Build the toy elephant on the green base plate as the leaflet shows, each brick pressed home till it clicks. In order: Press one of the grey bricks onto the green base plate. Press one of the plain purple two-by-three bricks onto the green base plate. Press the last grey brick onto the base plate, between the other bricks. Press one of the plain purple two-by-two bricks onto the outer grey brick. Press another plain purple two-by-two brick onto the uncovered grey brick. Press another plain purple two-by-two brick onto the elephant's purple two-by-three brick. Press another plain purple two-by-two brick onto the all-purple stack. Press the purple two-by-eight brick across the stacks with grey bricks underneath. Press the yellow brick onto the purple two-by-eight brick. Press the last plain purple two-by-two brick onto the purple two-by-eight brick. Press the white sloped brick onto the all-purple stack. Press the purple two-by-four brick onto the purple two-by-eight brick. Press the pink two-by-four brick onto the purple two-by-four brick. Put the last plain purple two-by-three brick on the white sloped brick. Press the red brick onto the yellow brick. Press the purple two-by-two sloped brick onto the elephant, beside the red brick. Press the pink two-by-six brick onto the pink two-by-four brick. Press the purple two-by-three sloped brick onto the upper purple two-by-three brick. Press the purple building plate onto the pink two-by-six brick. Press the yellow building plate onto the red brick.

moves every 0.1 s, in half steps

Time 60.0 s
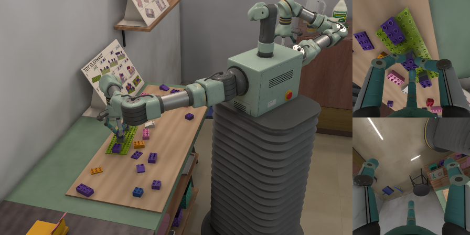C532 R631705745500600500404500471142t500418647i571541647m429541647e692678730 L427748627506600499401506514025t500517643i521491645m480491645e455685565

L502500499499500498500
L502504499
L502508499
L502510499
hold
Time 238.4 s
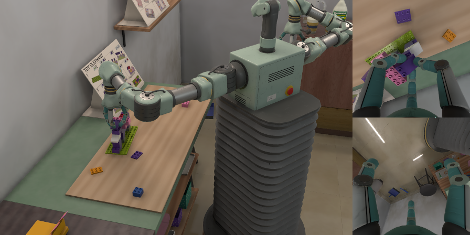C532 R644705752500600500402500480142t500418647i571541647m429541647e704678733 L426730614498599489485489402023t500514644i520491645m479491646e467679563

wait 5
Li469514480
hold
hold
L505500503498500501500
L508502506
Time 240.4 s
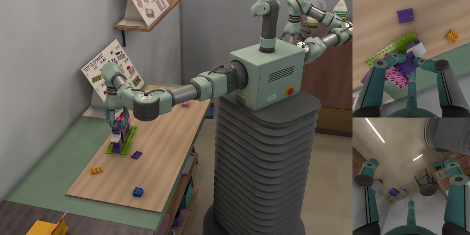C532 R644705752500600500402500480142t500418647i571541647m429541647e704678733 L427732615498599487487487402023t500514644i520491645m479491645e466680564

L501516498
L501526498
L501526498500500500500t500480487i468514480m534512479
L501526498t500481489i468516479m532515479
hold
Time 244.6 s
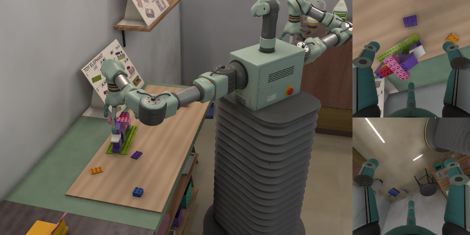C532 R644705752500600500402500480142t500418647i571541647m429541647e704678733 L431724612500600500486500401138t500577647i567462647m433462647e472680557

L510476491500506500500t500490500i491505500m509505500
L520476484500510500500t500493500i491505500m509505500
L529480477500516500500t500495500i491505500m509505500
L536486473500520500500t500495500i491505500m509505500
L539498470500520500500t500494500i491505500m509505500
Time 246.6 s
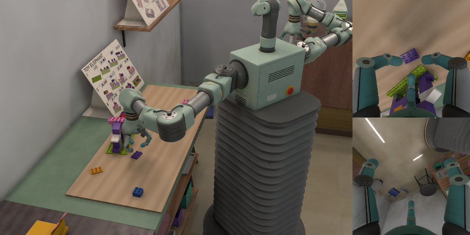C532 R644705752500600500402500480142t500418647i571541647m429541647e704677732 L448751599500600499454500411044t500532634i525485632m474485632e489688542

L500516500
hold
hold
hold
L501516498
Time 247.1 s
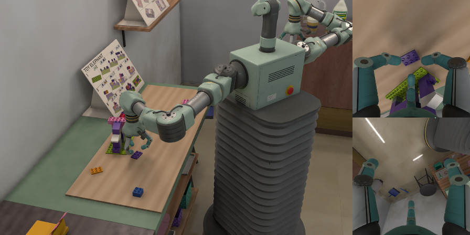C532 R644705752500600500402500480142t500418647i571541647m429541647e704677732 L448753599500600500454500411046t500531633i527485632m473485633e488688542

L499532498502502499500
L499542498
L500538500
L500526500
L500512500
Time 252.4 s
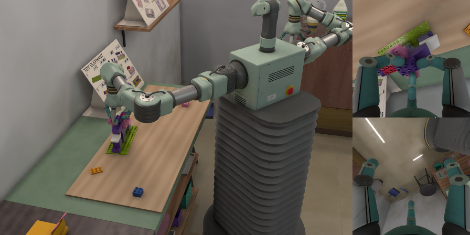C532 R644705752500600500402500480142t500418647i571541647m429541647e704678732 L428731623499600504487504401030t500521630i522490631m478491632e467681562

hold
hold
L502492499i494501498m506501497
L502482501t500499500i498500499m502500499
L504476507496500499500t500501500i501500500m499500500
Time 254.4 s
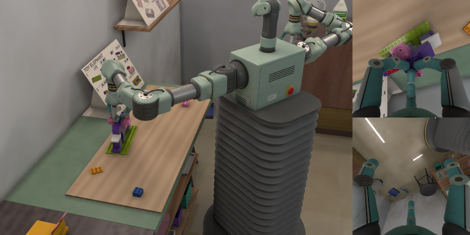C532 R645705752500600500402500480142t500418647i571541647m429541647e704678732 L428730625499600500486500401010t500514629i511494630m489494630e465680565

L501518498t500499501i498501500m502502500
hold
hold
hold
L500500494i500500501m500500501
L498486492499502498500t500502503i502499502m498499502
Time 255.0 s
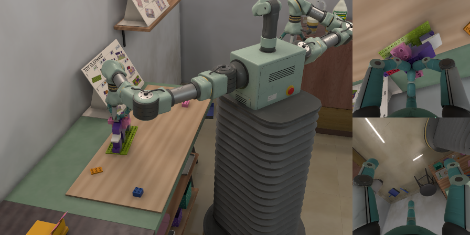C532 R645705752500600500402500480142t500418647i571541647m429541647e704678733 L429731625500600500485500401005t500512628i509494628m491495628e465680566

L491470476500512500500t500504503i505498503m496497503
L482462453500526500500t500507503i508496504m492495504
L473474423501542502500t500514503i514492503m486492503
L464496402500556500500t500515502i514492502m485492502e528500460
L457516390500564500500i511494500e532504459
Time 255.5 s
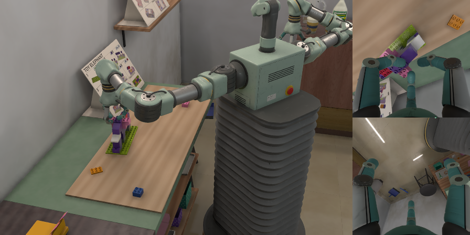C532 R644705752500600500402500480142t500418647i571541647m429541647e704678732 L425726616500600500468500405028t500523633i519489633m481489633e469680561

L453528387500568500500t500506500
L454540389500568500500t500502499
L455546390500568500500
L457554392499566502500
L458560396499562502500
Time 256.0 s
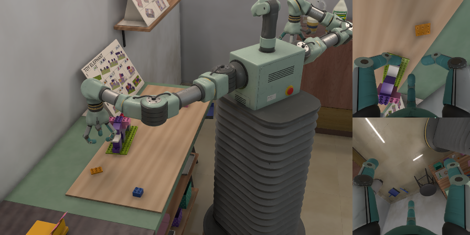C532 R644705752500600500402500480142t500418647i571541647m429541647e704678732 L413736589501600500422501437046t500531632i527485632m473485633e474679554

L465564410499554502500
Re500500500 L472566429501542502500e497514503
L482558455501528502500e495514504
L491548476501516502500e495512504
L497532490e495506506
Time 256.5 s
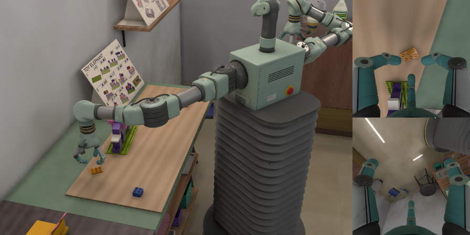C532 R644705752500600500402500480142t500418647i571541647m429541647e704678732 L407749575500600501407501462046t500531632i527485632m473485633e474681555

L501522496e497506503
Le499504504
hold
hold
L504514501500502500500
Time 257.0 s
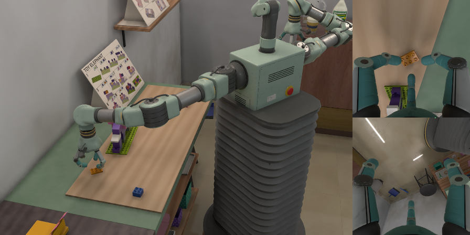C532 R644705752500600500402500480142t500418647i571541647m429541647e703678733 L407753574500600500407500464046t500531632i527485632m473485633e473682555

L504530501500504500500
L504540501
L502538499
L502526499
L502512501
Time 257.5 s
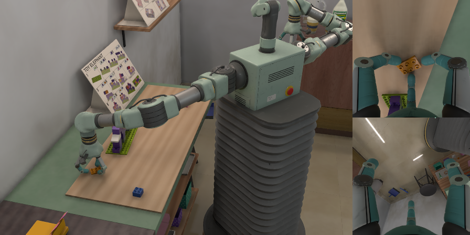C532 R644705752500600500402500480142t500418647i571541647m429541647e703678733 L407761574500600500406500466046t500531632i527485632m473485633e472683556

hold
hold
hold
L502498499t500493500i493504500m508504499
Lt500489500i490506500m511506499
Lt500490500i490506500
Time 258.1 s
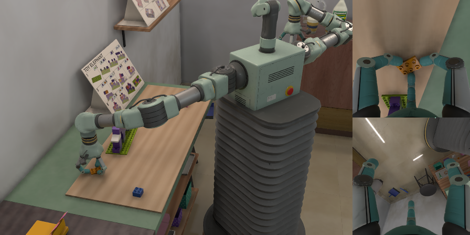C532 R644705752500600500402500480142t500418647i571541647m429541647e703678733 L407761574500600500406500466035t500526633i522487633m478488633e472683556

Lt500499499i499500499m501500499
Lt500499498i496501496m504501496
Lt500497496i492503493m507503494
Lt500496498m508504495
Li492503496
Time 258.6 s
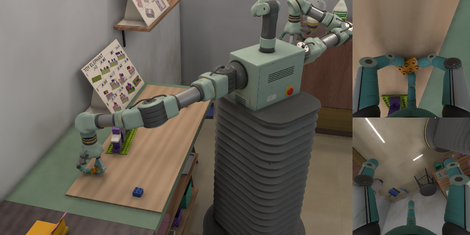C532 R644705752500600500402500480142t500418647i571541647m429541647e703678733 L407761574500600500406500466032t500523631i522489632m478489632e472683556

Lm509502496
Lt500499500
hold
Li491502496
L502488499i491501496m509501496
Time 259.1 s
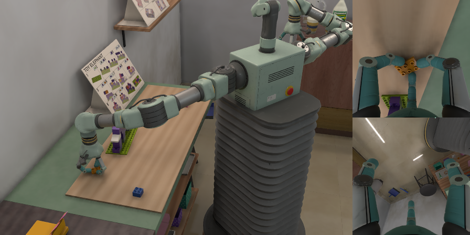C532 R644705752500600500402500480142t500418647i571541647m429541647e703678733 L407761574500600500406500466030t500521631i522490632m478490632e472683556

L502474499
L506450505500504500500
L508426514498514501500m509500496
L514408533500530500500e506484492
L522400554500548500500m510500496e503486497
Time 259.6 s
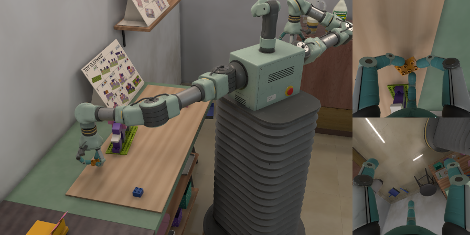C532 R644705752500600500402500480142t500418647i571541647m429541647e703678733 L408750577500600500404500473030t500520631i523490632m478490632e474681554

L528404573499564498500t500499499i492502496m508502496e495486506
L532414584499574498500
L534428592499578498500
L534438594499580498500
L534448594499582498500
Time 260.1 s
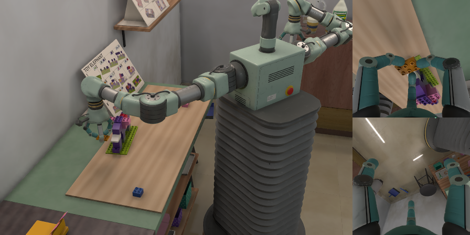C532 R644705752500600500402500480142t500418647i571541647m429541647e704678733 L414732596501600499404501528030t500520630i523490632m478490632e472677556

L534454594499584498500
L536462593499584498500
L537468595499584498500
L537474595499584498500
L535480596499584498500
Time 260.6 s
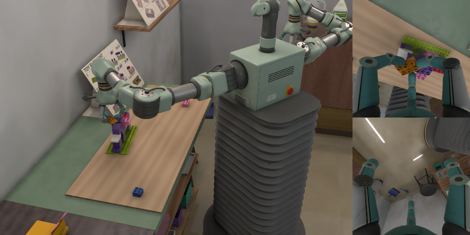C532 R644705752500600500402500480142t500418647i571541647m429541647e704678733 L422724617501600498441502580030t500520630i523490632m478490632e465677565

L535488596500584500500
L535496596500584500500
L533510590500578500500
L530524579499568498500
L524536560499552498500e480514539
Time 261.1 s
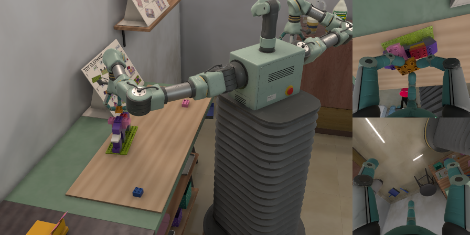C532 R644705752500600500402500480142t500418647i571541647m429541647e704678732 L429725638500600497499503600030t500520630i523490632m478490632e458682578

L515542537500534500500e488510522
L509538516e496506507
L504528505502506499500e499506502
L502516499e500502500
hold
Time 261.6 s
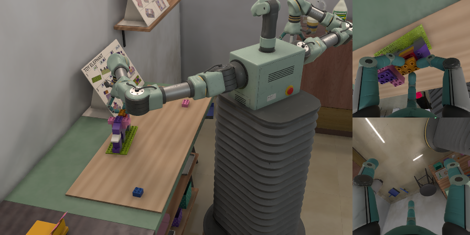C532 R644705752500600500402500480142t500418647i571541647m429541647e704678732 L431733643500600497514503599030t500520630i523490632m478490632e457683580

hold
hold
hold
L502502499
L500508500
L500512500498500501500
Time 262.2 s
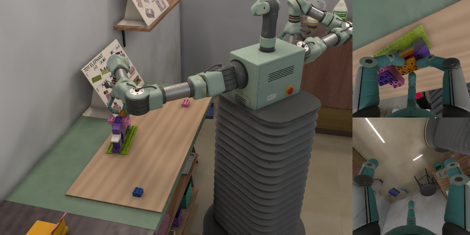C532 R644705752500600500402500480142t500418647i571541647m429541647e704677732 L431734643500600497514503599030t500520630i523490632m478490632e457683580

L500512500
L501508498
L501504496
L503500497
L506500498
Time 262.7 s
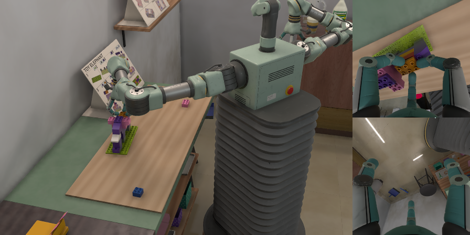C532 R644705752500600500402500480142t500418647i571541647m429541647e704677732 L431736643500600496514504599030t500521630i523490632m478490632e457684580

L504504499t500499500
L500506500
L499508498
hold
hold
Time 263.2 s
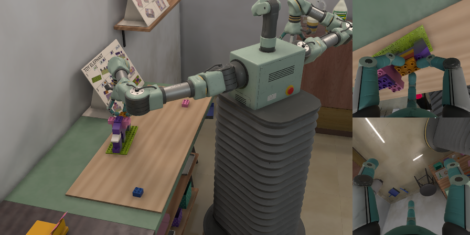C532 R645705752500600500402500480142t500418647i571541647m429541647e704677732 L431736643500600496514504599030t500520630i523490631m478490631e457684580

L499506498m508501497
hold
hold
hold
L501492498i496501499m504501499
L501482496502500499500i499500500m501500500
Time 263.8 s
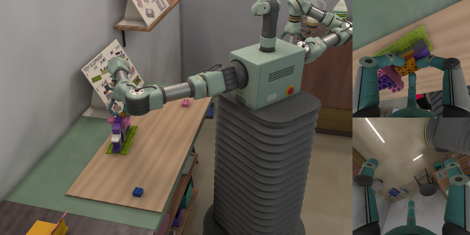C532 R644705752500600500402500480142t500418647i571541647m429541647e704677732 L431736643500600496514504599030t500520630i523490631m478490632e457684580

L499476490504500501500t500502500i501499500m499499500
L499474484508500500500m498499500
L500480487t500504500m499499500
L502486491t500498502i496499501m504500501
L501494498i490503501m509503501
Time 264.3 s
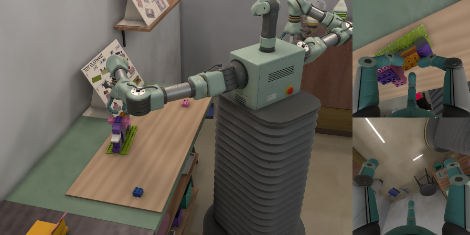C532 R644705752500600500402500480142t500418647i571541647m429541647e704677732 L431732641500600500514500599033t500523631i523489632m478489632e458682577

Lt500496502i491503501m505500501
L500500500t500497501i496502500m505502500
L502502499t500497501i497501500m503501500
Lt500497500
L501502498t500500498i496502498m503502498
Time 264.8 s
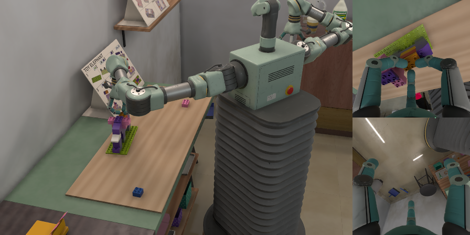C532 R644705752500600500402500480142t500418647i571541647m429541647e704677732 L431733642500600500514500599018t500517633i514492633m485491633e458682577

L501508498t500499500i499500500m501501500
L501514498t500499500
L502518499
L502520499i501500501
L502522499m499499501
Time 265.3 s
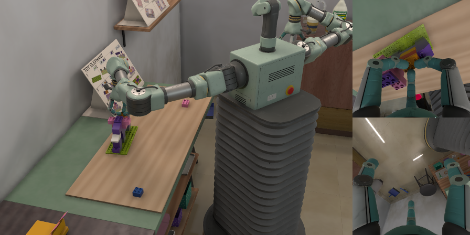C532 R644705752500600500402500480142t500418647i571541647m429541647e704677732 L431735641500600500514500599014t500516632i512492631m487493632e458682577

L499520498i502500502m498499502
hold
Lt500502503i503499503m497499503
Lt500502502
Lt500500501i499501500m501501500
Lt500498500i497503499m503502499
L499516498
